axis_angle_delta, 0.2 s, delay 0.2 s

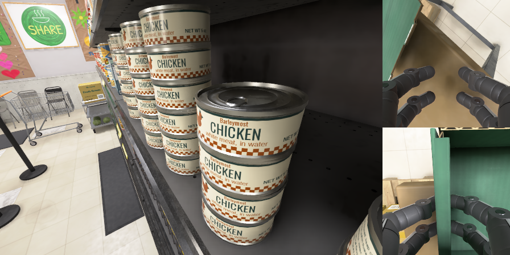R 591 -141 20, 0 0 -100, 2 100 0, 3, tips 18 -11 144, 18 9 143, -18 9 143, -18 -10 144. L 586 311 35, 28 -39 -88, -51 71 -48, 28, tips 18 22 147, 18 -22 147, -18 -22 146, -18 22 147. Base. Camera -3940 998 778, 78 -43 -46, -51 -86 -7

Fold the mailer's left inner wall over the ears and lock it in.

right position: 0.0 0.0 -0.1; rotation: 0.98 -0.16 -0.12 0.1; gripper: 0.0; thumb: 0.0 1.2 -0.6; index: 0.0 -1.4 -0.7; middle: 0.0 -1.6 -0.7; ring: 0.0 1.8 -0.8
left position: -0.1 -2.2 0.4; rotation: -0.93 -0.36 0.11 0.2; gripper: 2.9; thumb: 0.0 0.1 0.0; index: 0.0 -0.2 0.0; middle: 0.0 -0.2 0.0; ring: 0.0 0.2 0.0
base: 0.0 0.0 0.0
